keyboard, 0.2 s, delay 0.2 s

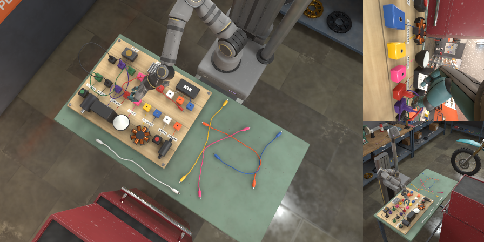R -227 1085 397, -68 67 29, -41 -2 -91, 16, tips 12 20 104, 13 60 105, 5 37 61. Base. Camera 1159, 0 97 24, 100 0 0

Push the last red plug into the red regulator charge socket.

> x1
